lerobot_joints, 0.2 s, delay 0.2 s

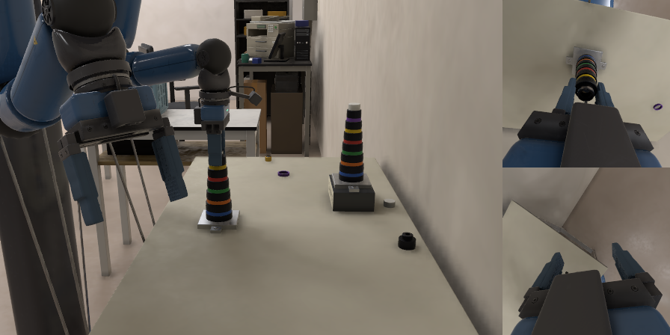R joints 30 -8 132 0 -100 0, 395 -398 278, 36 -21 -91, -50 -87 0, 94. L joints -15 -28 129 0 -101 -152, 254 170 158, 0 0 -100, -23 97 0, 39. Torso joints 831. Base. Camera 689 -862 480, -31 90 -30, 95 32 -1
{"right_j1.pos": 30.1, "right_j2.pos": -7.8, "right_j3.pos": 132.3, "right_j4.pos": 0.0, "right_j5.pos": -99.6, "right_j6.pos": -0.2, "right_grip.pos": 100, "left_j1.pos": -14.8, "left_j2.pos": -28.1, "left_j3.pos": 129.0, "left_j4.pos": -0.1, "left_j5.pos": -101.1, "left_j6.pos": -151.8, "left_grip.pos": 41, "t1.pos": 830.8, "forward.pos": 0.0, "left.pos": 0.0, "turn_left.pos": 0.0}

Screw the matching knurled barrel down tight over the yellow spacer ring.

{"right_j1.pos": 30.2, "right_j2.pos": -7.8, "right_j3.pos": 132.3, "right_j4.pos": 0.1, "right_j5.pos": -99.6, "right_j6.pos": -0.2, "right_grip.pos": 100, "left_j1.pos": -14.9, "left_j2.pos": -28.1, "left_j3.pos": 129.1, "left_j4.pos": -0.1, "left_j5.pos": -101.2, "left_j6.pos": -167.8, "left_grip.pos": 57, "t1.pos": 830.9, "forward.pos": -0.1, "left.pos": 0.1, "turn_left.pos": 0.0}
